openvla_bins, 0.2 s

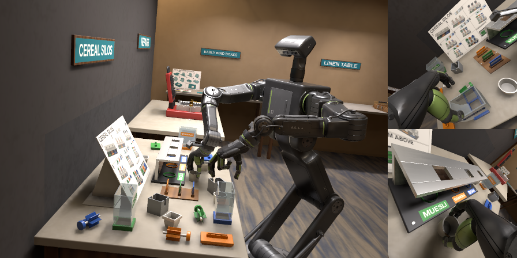R 2 206 1651, -8 97 23, -46 -24 85, 50, tips 15 13 125, 24 78 125, 6 78 125, -10 43 56, -22 42 51. L 110 162 1255, -11 97 23, 99 12 -1, 68, tips 15 -5 124, 24 -88 125, 6 -88 125, -10 -40 66, -22 -39 59. Base. Camera 605, 10 -97 -22

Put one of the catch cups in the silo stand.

128 128 128 128 128 128 162 128 123 128 128 133 128 128 133 128 128 127 130 128 128 128 128 128 128 128 128 128 181 128 128 128 128 128 128 128 128 128 128 128 128 128 128 128 128 128 128
